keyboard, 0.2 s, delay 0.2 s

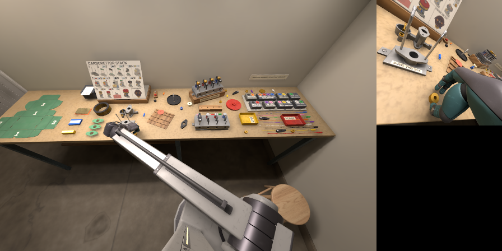R -402 801 498, 1 100 -1, 42 1 91, 30, tips 15 25 122, 24 70 123, 6 71 123, -9 32 78, -18 32 70. Base. Camera 1678, 0 82 58, 100 0 0

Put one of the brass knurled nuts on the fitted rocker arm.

> f1 x26 thumb 0 4 0 index 0 -4 0 middle 0 -4 0
